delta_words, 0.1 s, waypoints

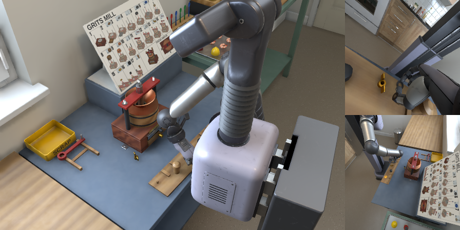R 66 1010 818, 11 99 10, 64 1 -77, 7, tips 14 25 91, 15 51 92, 5 37 53, -9 35 48. Base. Camera 1795, 0 69 73, 100 1 0

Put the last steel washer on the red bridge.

R left 6 up 28 away 14 cw 6 close 7t501504497i501495498m500500500r500501498 B500500500
